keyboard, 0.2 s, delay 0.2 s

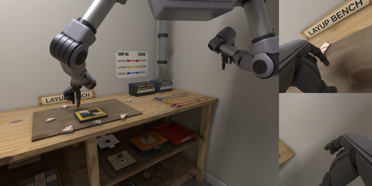R 552 45 964, 18 96 21, 65 -28 70, 96, tips 15 -12 123, 26 105 124, 5 106 125, -16 106 122, -40 102 103. L -398 275 879, -5 100 4, 79 6 -61, 31, tips 15 -15 124, 23 -77 125, 5 -43 74, -11 -40 66, -27 -38 59. Base. Camera 338, 0 23 97, 100 0 0

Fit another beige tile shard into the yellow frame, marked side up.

L> a29 w22 q8
